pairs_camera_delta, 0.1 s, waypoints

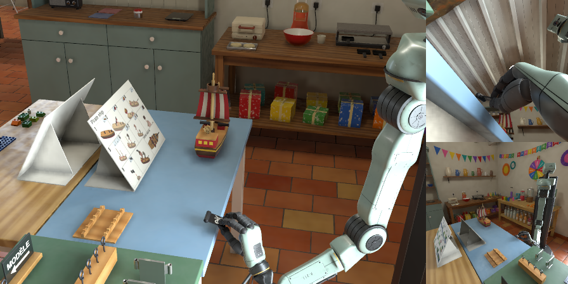R 34 254 1558, -67 -47 57, 21 -86 -46, 0, tips 20 42 150, 27 58 145, 5 63 147, -13 48 80. Base. Camera 963, 1 -89 -45

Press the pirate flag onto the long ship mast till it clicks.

position x=-13 y=-24 z=-12 rotation rx=-11.0 ry=-1.7 rz=+0.2 thumb thumb_x=+2 thumb_y=+9 thumb_z=-3 index index_x=-1 index_y=-8 index_z=-4 middle middle_x=+0 middle_y=-3 middle_z=-2 ring ring_x=+0 ring_y=+0 ring_z=+0 | base forward=+0 left=+0 turn_left=+0.0
